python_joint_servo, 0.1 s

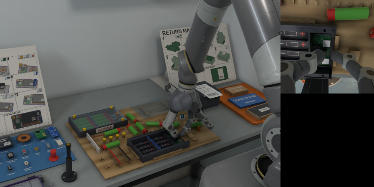R joints -5 33 -16 120 12 34 54, 511 -62 42, 0 2 -100, 3 -100 -2, 10, tips 0 -16 173, 30 123 158, 0 17 178, -30 124 157. Torso joints 756. Camera -261 594 720, 75 -47 -47, -49 -87 7
arm.servo_j([-0.089, 0.582, -0.274, 2.097, 0.205, 0.589, 0.936])
arm.gripper.move(0.010)
arm.move_thumb(0.000, -0.016, 0.173)
arm.move_index(0.030, 0.123, 0.158)
arm.move_middle(0.000, 0.017, 0.178)
arm.move_ring(-0.030, 0.124, 0.157)
torso.move(0.756)

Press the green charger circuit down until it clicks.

arm.servo_j([-0.105, 0.608, -0.283, 2.094, 0.206, 0.561, 0.960])
arm.gripper.move(0.017)
arm.move_thumb(0.000, -0.024, 0.178)
arm.move_index(0.030, 0.125, 0.157)
arm.move_ring(-0.030, 0.125, 0.158)
torso.move(0.755)
